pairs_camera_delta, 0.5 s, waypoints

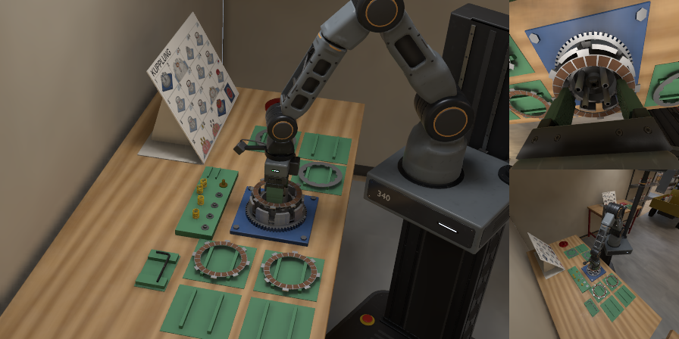R 56 48 1718, -3 83 56, 20 -55 81, 69. Base. Camera 1088, 4 -83 -56

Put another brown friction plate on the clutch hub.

position x=-1 y=+11 z=+7 rotation rx=+0.0 ry=+0.4 rz=+0.3 grip=+3 | base forward=+0 left=+0 turn_left=+0.0
